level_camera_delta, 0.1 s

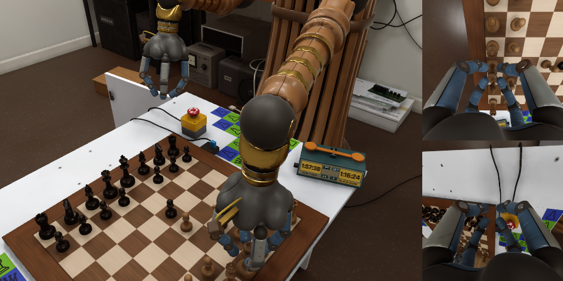R -148 510 938, -12 97 -23, 99 13 6, 31, tips 0 -26 179, 25 0 179, 0 25 179, -25 0 179. L 71 557 398, -4 100 -6, -100 -5 -7, 32, tips 0 26 179, 27 0 179, 0 -26 179, -27 0 179. Camera 653, 0 60 80, 100 0 0

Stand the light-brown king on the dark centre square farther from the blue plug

R500500500500500500499i500500500m500500500r500500500 L500500500500500500491t500495500i495500500m500505500r505500500
